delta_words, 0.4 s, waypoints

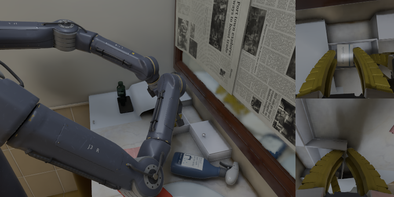R 63 624 738, -3 98 21, -97 2 -24, 2. L 87 579 827, 46 88 11, 24 0 -97, 48. Camera 647, -2 54 84, 100 4 0

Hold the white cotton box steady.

R right 0 tipaway 0 close 2 L right 1 down 37 near 1 tipaway 0 close 2
